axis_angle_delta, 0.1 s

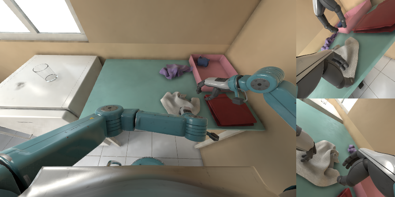R 458 -288 923, 4 3 -100, 82 57 5, 36, tips 15 22 124, 21 72 125, 4 72 125. L 353 -181 837, 1 0 -100, -98 20 -1, 36, tips 15 -21 124, 21 -72 125, 4 -72 125. Base. Head 0 55. Camera 147 0 1333, 57 0 -82, 0 -100 0

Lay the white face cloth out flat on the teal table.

right position: 0.0 0.0 0.0; thumb: 0.0 0.0 0.0; index: 0.0 0.0 0.0; middle: 0.0 0.0 0.0
left position: 0.1 0.0 -0.4; rotation: 0.80 0.47 0.36 0.1; gripper: 2.7; thumb: 0.0 -0.5 0.0; index: 0.0 0.5 0.0; middle: 0.0 0.4 0.0
base: 0.0 0.0 0.0
